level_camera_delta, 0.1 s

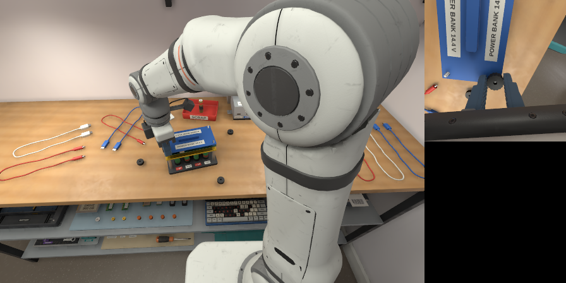R -143 464 389, 0 100 0, 45 0 -89, 24. Base. Camera 582, 0 74 67, 100 0 0

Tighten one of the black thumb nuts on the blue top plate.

R500500500500498500490
